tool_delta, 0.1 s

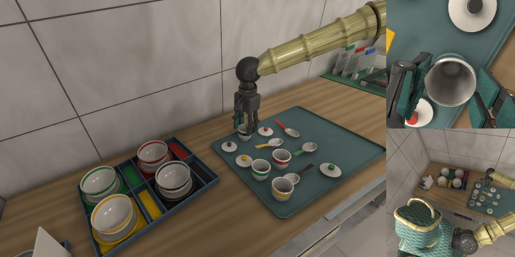R 155 491 645, 0 100 1, -60 -1 80, 54. Base. Camera 559, -6 59 80, 99 11 0

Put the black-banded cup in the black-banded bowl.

R500499496500500500491 B500500500
